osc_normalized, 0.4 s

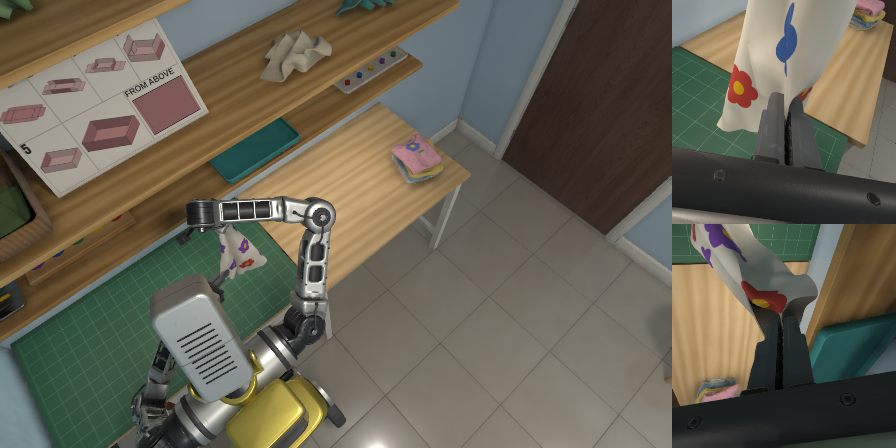R 429 -227 1275, 44 -23 -87, 87 35 34, 2. L 403 -161 1025, 32 -88 -34, -94 -34 0, 3. Base. Camera -280 -73 2303, 38 -32 -86, -68 -73 -3

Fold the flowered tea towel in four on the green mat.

[0.012, 0.043, -0.016, 0.102, 0.019, -0.036, 0.99, 0.075, 0.308, 0.094, 0.202, 0.047, -0.156, 1.00, 0.000, 0.000, 0.000]
